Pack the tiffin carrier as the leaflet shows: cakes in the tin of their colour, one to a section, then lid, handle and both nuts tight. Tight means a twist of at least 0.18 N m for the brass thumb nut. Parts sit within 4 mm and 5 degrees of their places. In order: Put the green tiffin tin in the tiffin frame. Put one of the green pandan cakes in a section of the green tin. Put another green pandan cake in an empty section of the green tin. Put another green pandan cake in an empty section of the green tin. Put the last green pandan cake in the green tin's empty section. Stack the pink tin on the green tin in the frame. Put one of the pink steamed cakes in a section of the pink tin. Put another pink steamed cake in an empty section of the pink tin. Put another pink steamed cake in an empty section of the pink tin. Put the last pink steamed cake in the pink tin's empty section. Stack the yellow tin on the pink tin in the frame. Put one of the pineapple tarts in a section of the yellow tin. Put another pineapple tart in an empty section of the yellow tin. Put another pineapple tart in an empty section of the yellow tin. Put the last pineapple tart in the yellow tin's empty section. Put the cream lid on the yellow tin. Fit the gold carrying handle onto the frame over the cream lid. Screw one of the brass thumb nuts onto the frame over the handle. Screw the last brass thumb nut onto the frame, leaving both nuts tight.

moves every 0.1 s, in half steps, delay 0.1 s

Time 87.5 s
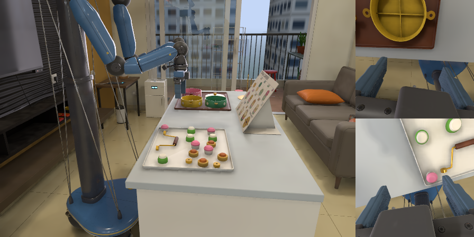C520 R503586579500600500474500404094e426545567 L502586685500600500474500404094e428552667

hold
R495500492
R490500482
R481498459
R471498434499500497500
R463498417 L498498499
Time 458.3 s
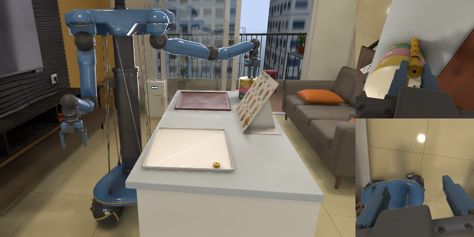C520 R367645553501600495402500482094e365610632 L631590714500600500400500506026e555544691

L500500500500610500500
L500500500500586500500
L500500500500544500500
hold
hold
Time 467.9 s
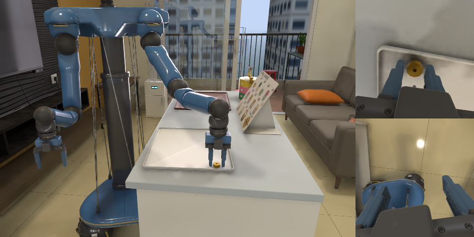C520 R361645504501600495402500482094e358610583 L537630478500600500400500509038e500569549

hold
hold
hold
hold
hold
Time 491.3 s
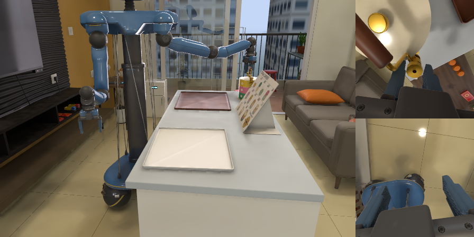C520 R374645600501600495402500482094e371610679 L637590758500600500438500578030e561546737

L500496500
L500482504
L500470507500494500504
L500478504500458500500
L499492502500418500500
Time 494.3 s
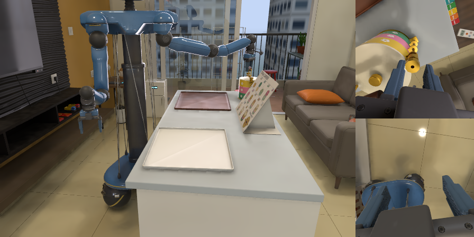C520 R374645600501600495402500482094e371610679 L637585759500600500554500584034e562544738

L500500500500404500500
L499506497500440500500
L500512493
L499516494
L499518497500500500466
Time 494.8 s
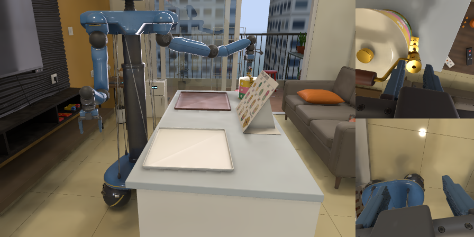C520 R374645600501600495402500482094e371610679 L637587758500600500511500599034e561546737

L500514500
L500508500
hold
L500502500500508500500
L500500500500544500500
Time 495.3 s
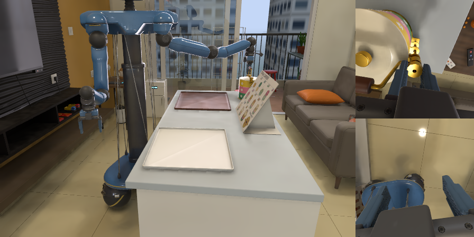C520 R374645600501600495402500482094e371610679 L637589758500600499513500599025e561547737

L500500500500582500500
L500500500500600500500
L500500500501604498500
L500500500501604498500
L500500500500604500500
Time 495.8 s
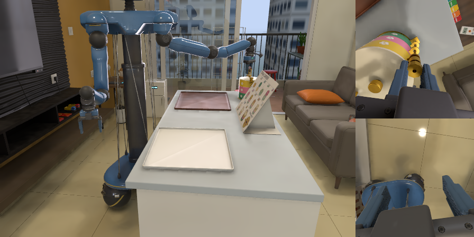C520 R374645600501600495402500482094e371610679 L637589758500600500585500552025e561547737

L502500501500604500500
L502500501501604498500
L502500501501604498500
L502500501500604500500
L502500501498602499500
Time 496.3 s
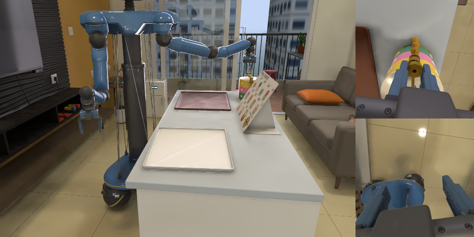C520 R374645600501600495402500482094e371610679 L636589758500600500591500458025e561546737

L502500501498602499500
L502500501499604497500
L502500501499604497500
L502500501500604500500
L502500501500604500500
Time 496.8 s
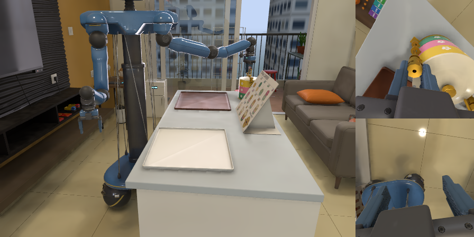C520 R374645600501600495402500482094e371610679 L636589758500600500515500401025e561546737

L502500501498604499500
L502502501499604497500
L502502501499604497500
L502502501500604500500
L502502501500602500500
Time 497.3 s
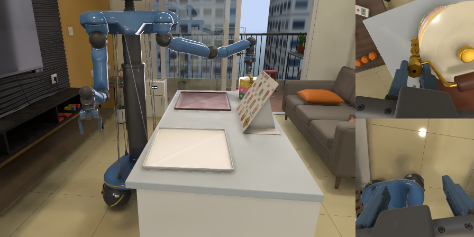C520 R374645600501600495402500482094e371610679 L636589758500600500426500433025e561546737

L501502498500604500500
L501502498501604498500
L500502500500604500500
L502502501500602500500
L500502500498602499500
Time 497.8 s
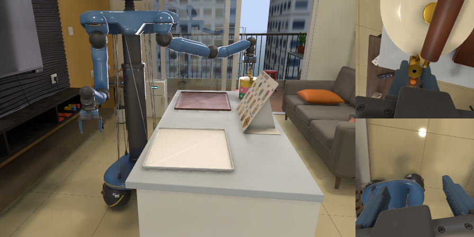C520 R374645600501600495402500482094e371610679 L637590758500600500403500523025e561546737

L500502500498604499500
L500502500498596499500
L500502500498560499500
L500502500498522499500
hold
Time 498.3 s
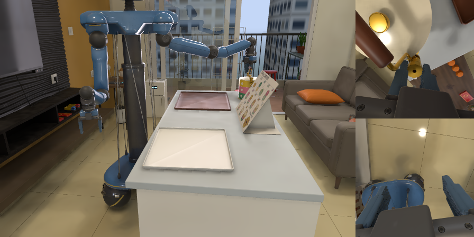C520 R374645600501600495402500482094e371610679 L637590758500600500438500578025e561546737

hold
L500502500500500500510
L500502500500500500505
hold
hold
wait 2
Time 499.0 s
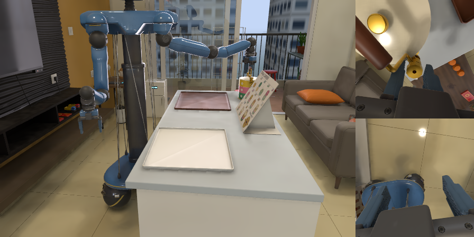C520 R374645600501600495402500482094e371610679 L637590758500600500438500579030e561546737

L500494500
L501480503
L500470507500492500504
L500478507500456500500
L499492502500418500500
